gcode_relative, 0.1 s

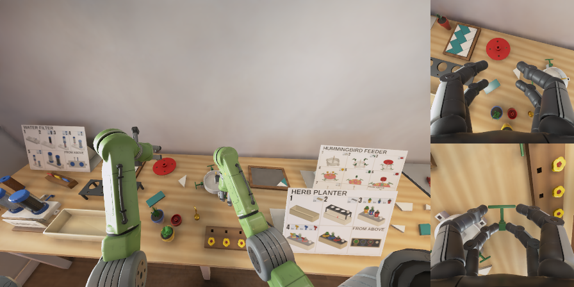R 479 -85 124, -8 -9 -99, -94 34 5, 46, tips 18 -31 147, 18 30 147, -18 12 147, -18 -13 147. L 569 259 330, 64 8 -76, 14 -99 1, 46, tips 18 31 147, 18 -31 147, -18 -33 147, -18 33 147. Base. Camera 118 -4 767, 76 -4 -65, -5 -100 0

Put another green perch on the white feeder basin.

T1 G91 G1 X7.0 Y3.3 Z0.0 A-1.3 B0.5 C-9.0 S45.9
T2 G91 G1 X0.0 Y0.0 Z0.0 A0.0 B0.0 C0.0 S45.9
